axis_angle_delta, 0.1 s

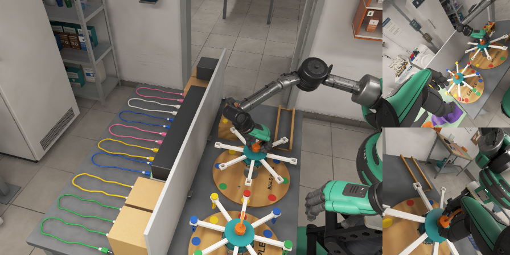R 457 -53 165, -2 -1 -100, -87 -49 3, 27, tips 15 24 125, 21 67 126, 4 65 126, -13 62 122, -28 66 110. L 267 355 417, 0 0 -100, -94 35 0, 46, tips 15 -16 125, 21 -77 126, 4 -77 125, -12 -78 122, -28 -80 109. Base. Camera 451 790 1023, 22 -70 -68, -96 -29 -1

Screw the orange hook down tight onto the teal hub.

right position: 0.1 0.0 0.0; rotation: 0.02 0.00 -1.00 0.5; gripper: 0.9; thumb: 0.2 2.5 -0.7; index: -0.1 -1.5 -0.4; middle: 0.0 -0.3 -0.2; ring: 0.0 -0.2 0.0; little: 0.1 -0.4 0.0
left position: 0.0 0.0 0.0; gripper: 4.6; thumb: 0.0 0.0 0.0; index: 0.0 0.0 0.0; middle: 0.0 0.1 0.0; ring: 0.0 0.0 0.0; little: 0.0 -0.1 0.0
base: 0.0 0.0 0.0
